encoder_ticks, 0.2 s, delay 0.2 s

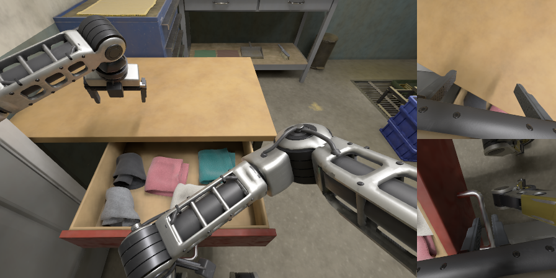R joints 64 -8 -112 108 54 -86 33, 190 86 722, 11 0 -99, -99 -2 -11, 21. L joints 72 39 -68 92 49 -98 -122, 558 251 905, 36 27 -89, 27 -95 -18, 110. Torso joints 358. Base. Head 0 49. Camera 118 0 1228, 66 0 -75, 0 -100 0
2773,1957,777,3278,2667,1069,2419,21,2862,2495,1279,3099,2605,936,661,110,358,0,0,2048,2047,2603

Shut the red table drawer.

2760,1959,761,3258,2650,1088,2411,21,2862,2494,1279,3099,2605,936,661,110,358,0,0,2048,2046,2604
